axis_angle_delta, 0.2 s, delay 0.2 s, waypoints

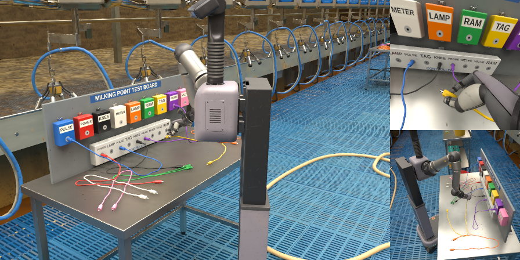R 299 -410 919, 47 41 -78, 59 -80 -7, 4, tips 14 27 104, 13 48 106, 6 38 52, -8 36 47. Base. Camera -14 1433 1530, 9 -95 -30, -100 -10 0

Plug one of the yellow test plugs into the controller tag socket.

position: 9.7 -0.2 0.8; rotation: 0.09 0.04 -0.99 28.7; gripper: 0.0; thumb: 0.3 2.6 -1.1; index: 0.5 -2.6 -1.3; middle: 0.0 -0.1 0.1; ring: 0.0 -0.1 0.0
base: 0.0 0.1 0.0
